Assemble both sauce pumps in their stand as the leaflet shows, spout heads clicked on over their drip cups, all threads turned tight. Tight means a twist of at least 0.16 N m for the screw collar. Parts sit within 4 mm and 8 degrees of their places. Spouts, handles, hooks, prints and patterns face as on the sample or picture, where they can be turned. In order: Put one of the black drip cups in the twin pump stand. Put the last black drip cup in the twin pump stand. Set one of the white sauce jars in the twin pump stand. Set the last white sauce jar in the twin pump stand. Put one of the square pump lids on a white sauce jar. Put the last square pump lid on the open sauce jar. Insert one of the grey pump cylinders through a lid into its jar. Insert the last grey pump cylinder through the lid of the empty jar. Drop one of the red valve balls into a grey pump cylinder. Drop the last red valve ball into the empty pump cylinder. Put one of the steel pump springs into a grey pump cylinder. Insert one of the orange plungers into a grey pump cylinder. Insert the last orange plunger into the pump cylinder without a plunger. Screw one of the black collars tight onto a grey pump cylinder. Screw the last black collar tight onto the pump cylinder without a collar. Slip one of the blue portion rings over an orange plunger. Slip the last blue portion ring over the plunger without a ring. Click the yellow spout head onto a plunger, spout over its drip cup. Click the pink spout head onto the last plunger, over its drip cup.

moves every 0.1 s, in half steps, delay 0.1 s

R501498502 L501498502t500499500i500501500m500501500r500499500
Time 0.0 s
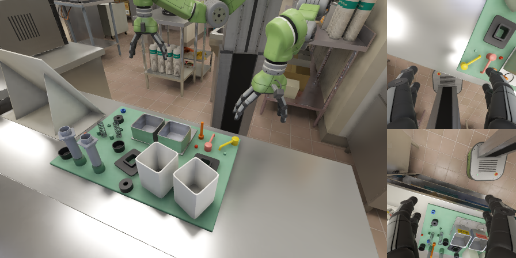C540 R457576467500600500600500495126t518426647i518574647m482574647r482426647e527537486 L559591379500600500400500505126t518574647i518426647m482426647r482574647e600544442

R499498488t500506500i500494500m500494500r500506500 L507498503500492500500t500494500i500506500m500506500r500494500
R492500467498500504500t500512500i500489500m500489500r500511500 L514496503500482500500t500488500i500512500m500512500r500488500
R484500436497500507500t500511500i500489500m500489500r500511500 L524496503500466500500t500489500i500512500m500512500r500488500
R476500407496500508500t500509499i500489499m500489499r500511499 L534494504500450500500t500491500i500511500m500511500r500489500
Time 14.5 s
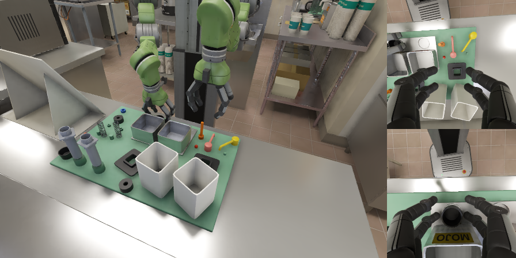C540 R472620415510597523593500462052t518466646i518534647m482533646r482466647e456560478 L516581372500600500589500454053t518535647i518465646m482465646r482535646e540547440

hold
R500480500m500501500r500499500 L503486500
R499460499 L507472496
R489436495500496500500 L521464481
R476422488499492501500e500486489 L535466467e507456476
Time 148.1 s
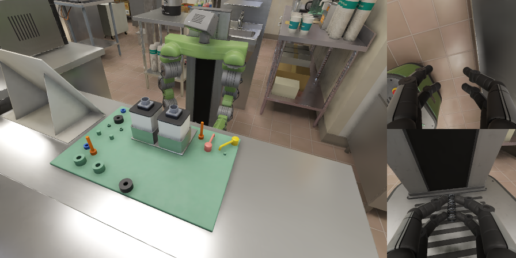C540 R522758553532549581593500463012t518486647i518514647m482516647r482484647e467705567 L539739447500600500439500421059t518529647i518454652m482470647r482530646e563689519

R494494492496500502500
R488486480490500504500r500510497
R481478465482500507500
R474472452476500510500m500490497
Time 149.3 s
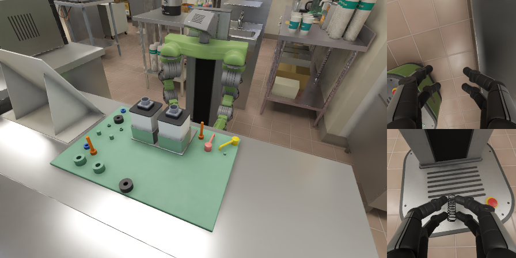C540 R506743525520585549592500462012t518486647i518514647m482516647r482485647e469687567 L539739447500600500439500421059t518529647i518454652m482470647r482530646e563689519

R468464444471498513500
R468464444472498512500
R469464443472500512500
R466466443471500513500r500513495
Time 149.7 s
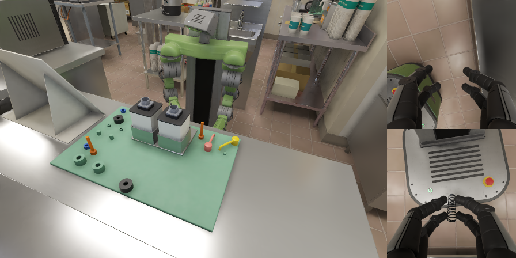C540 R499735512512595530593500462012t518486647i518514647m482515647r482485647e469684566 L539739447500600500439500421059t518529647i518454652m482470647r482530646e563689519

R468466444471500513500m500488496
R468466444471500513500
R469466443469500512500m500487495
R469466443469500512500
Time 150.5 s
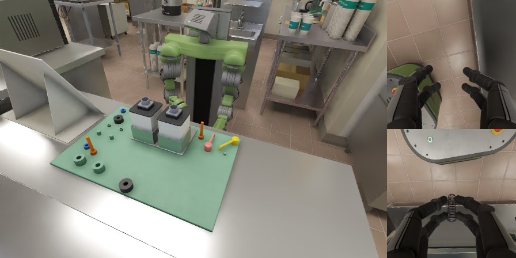C540 R485721486495599487592500462012t518486647i518514647m482515647r482485647e471688563 L539739447500600500439500421059t518529647i518454652m482470647r482530646e563689519

R471468450473500510500
R475472454475500509500
R482480466480500509500
R488488480487500505500r500514494
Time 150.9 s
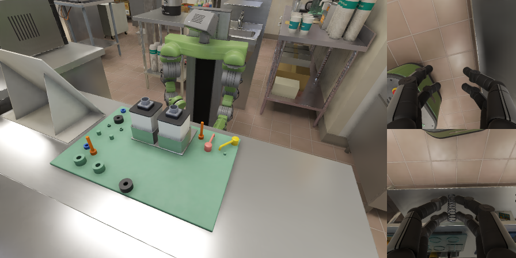C540 R478715474488594469592500462012t518486647i518514647m482515647r482485647e471691561 L539739447500600500439500421059t518529647i518454652m482470647r482530646e563689519

R494492492494500503500m500485494
hold
hold
hold
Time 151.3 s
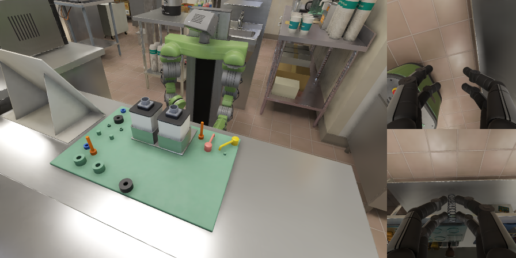C540 R477714472486593466592500462012t518486647i518514647m482515647r482485647e471691560 L539739447500600500439500421059t518529647i518454652m482470647r482530646e563689519

R500498500m500484494r500515494 L501496501
R500490500e500490503 L501490501e500490500
R501478501e499478504 L500478500e500480500
R500468503e499466504 L499468501e500468500
R500460503e500460503 L499458501e500460500
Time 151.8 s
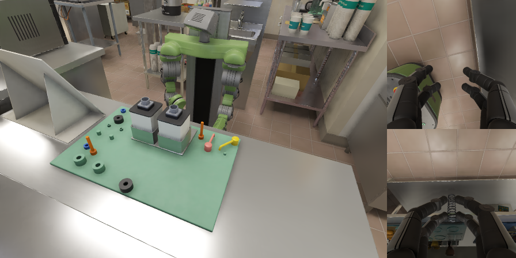C540 R477710472486593466592500462012t518486647i518514647m482515647r482485647e471687561 L539736446500600500439500421059t518529647i518454652m482470647r482530646e563685519

R500450500e500456500 L500450500e500454500
R500442500m500483494e500450497 L500442500e499450499
R500444500e501450499 L501444501e500450500
R500452503e499454501 L501452501e500452500
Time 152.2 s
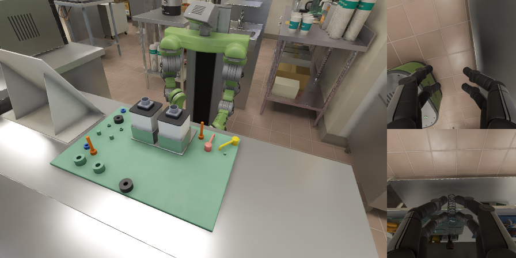C540 R477700472486593466592500462012t518486647i518514647m482515647r482485647e471676560 L539725447500600500439500420059t518529647i518454652m482470647r482530646e563675518

R500456500m500483493e500458503 L501456501e500456500
R500456500e499458501 L500456500e500456500
R500454500r500516494e500456500 L500454500e500456500
R500454503e499456501 L499454501e500456500
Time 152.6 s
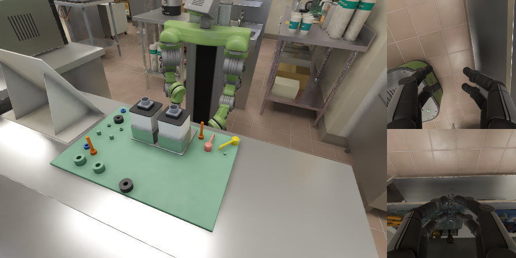C540 R477691472486593466592500462012t518486647i518514647m482515647r482485647e471669560 L539717447500600500439500420059t518529647i518454652m482470647r482530646e563668518

R500454503e499456501 L500454503e500456500
R501454501e499456501 L501456501e500456500
R500456500e500456500 L500456500e500456500
R500456500e499458501 L500458500e500456500
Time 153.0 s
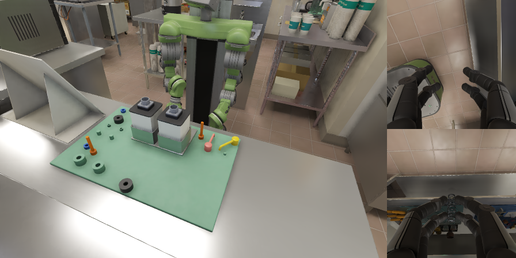C540 R477680472486593466592500462012t518486647i518514647m482515647r482485647e471657560 L539706447500600500439500420059t518529647i518454652m482470647r482530646e563656518

R500456500m500483492e499458501 L500456500e500456500
R501454501r500517493e499456501 L501454501e500456500
R500454503m500483492e499456501 L500454503e500456500
R500456503e500458503 L500456503e500456500
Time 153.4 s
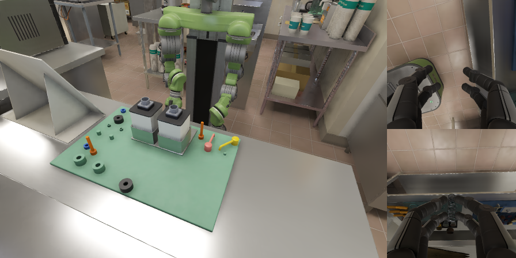C540 R477671472486593466592500462012t518486647i518514647m482514646r482485647e471648560 L539697446500600500439500420059t518529647i518454652m482470647r482530646e563646518

R500458500m500483493e499458501 L500456500e500458500
R500462500r500518493e500460503 L500462500e500460500
R501470501e499466504 L501470501e501464501
R500480503e499478504 L500482503e501476501
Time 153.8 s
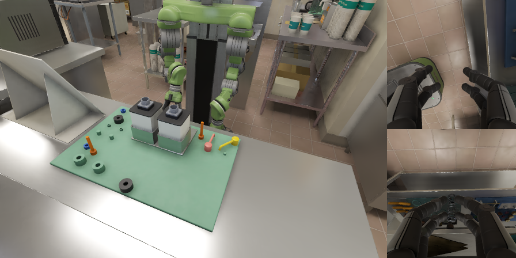C540 R477663472486593466592500462012t518486647i518514647m482514646r482485647e471639560 L539689446500600500439500421059t518529647i518454652m482470647r482530646e563638519

hold
Rr500519492
hold
hold
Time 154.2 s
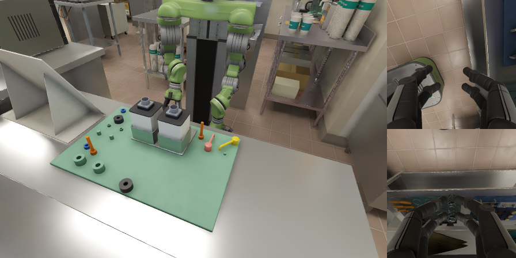C540 R477661472486593466592500462012t518486647i518514647m482514646r482485647e471638561 L539687447500600500439500421059t518529647i518454652m482470647r482530646e563637519

hold
R501496501e500498500 L501496501e500498500
R501492501e500494500 L501490501e500492500
R501484501r500520491e499486501 L500484500e500486500
R500478500e499480501 L499478501e500480500
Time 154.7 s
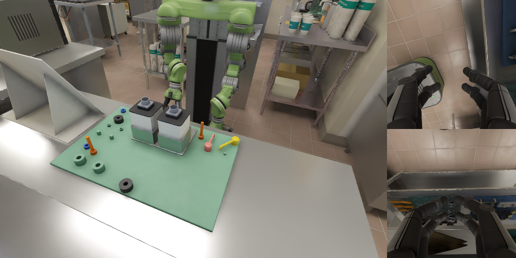C540 R477660472486593466592500462012t518486647i518514647m482514646r482485647e471637561 L539685446500600500439500421059t518529647i518454652m482470647r482530646e563635519

R500472500m500483494e500474500 L500472503e500474500
R500464503e500470500 L501464501e500468500
R500458503e500464500 L501458501e500464500
R501456501m500482493e500460500 L499456501e500460500
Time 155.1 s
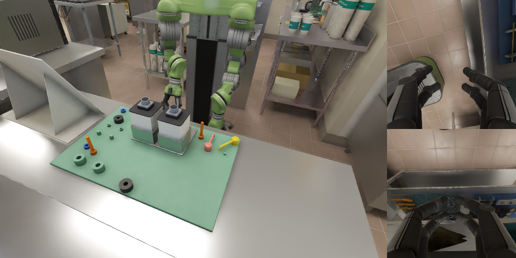C540 R477652472486593466592500462012t518486647i518514647m482515647r482486646e471630560 L539678447500600500439500420059t518529647i518454652m482470647r482530646e563629519

R500456500e500458500 L499456501e500458500
R499456501e500460500 L501456501e500458500
R500456503m500482492e500460500 L501456501e500458500
R501458501e499460501 L501458501e500460500
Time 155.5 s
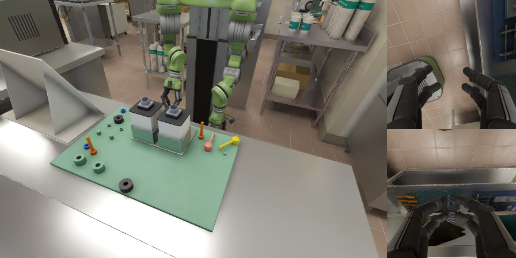C540 R477643472486593466592500462012t518486647i518514647m482515647r482486646e471621560 L539669447500600500439500420059t518529647i518454652m482470647r482530646e563620519

R501460501m500481492e499460501 L500460500e500460500
R500458503e499460501 L500458500e500460500
R499456501e500460500 L500456503e500458500
R500458500m500481492e499460501 L500458503e500460500
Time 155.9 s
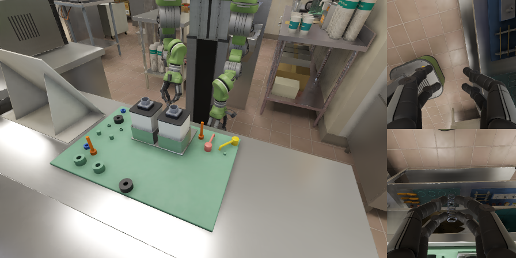C540 R477634472486593466592500462012t518486647i518514647m482515647r482486646e471613560 L539660447500600500439500420059t518529647i518454652m482470647r482530646e563611518

R501462501r500520492e500462503 L501462501e500462500
R500462503e500462503 L500462500e500462500
R500462503m500481491e500462503 L500462500e500462500
R501460501e500462500 L500460503e500462500
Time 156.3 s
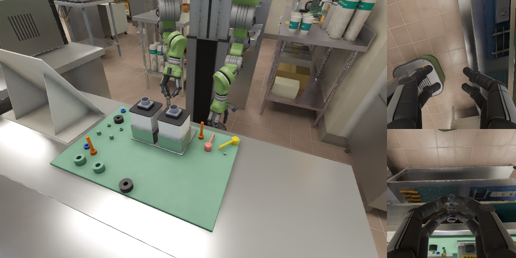C540 R477627472486593466592500462012t518486647i518514647m482515647r482486647e471606560 L539653446500600500439500421059t518529647i518454652m482470647r482530646e563605518

R501460501e500462500 L500460503e500462500
R499460501e500462500 L501460501e500460500
R499458501e500462500 L501458501e500460500
R501458501e500462500 L500458503e500460500
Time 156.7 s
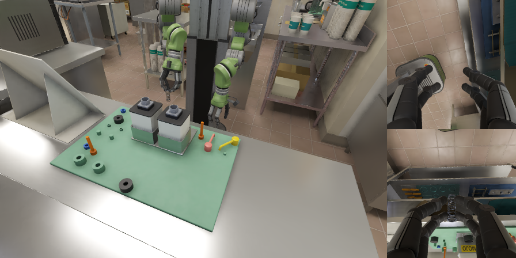C540 R477618472486593466592500462012t518486647i518514647m482515647r482486647e471596560 L539644446500600500439500420059t518529647i518454652m482470647r482530646e563594518

R501458501e499460501 L499458501e500460500
R500458503r500520491e500460503 L500458500e500460500
R500462503e500462503 L501462501e500462500
R501462501m500481491e499464501 L500462503e500462500
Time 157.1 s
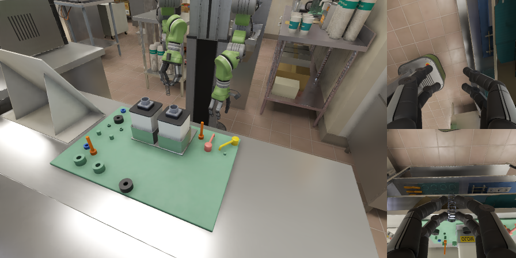C540 R477609472486593466592500462012t518486647i518514647m482515647r482486647e471587560 L539635446500600500439500421059t518529647i518454652m482470647r482530646e563586518

R501462501e500464500 L500462503e500462500
R499462501e499464501 L501462501e500464500
R499462501e500464503 L501462501e500464500
R500460503e499464501 L500460503e500462500
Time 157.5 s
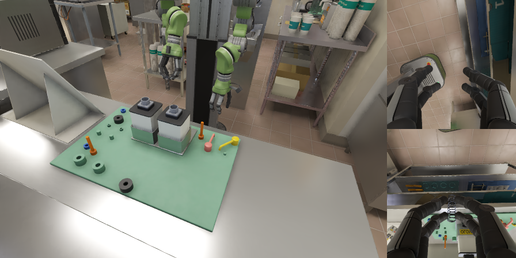C540 R477602472486593466592500462012t518486647i518514647m482514646r482486647e471580560 L539627446500600500439500420059t518529647i518454652m482470647r482530646e563578518

R501460501e500464500 L499460501e500462500
R501464501m500481492e499464501 L500464503e500464500
R501464501e500464503 L501464501e500464500
R500464503e500464503 L501464501e500464500
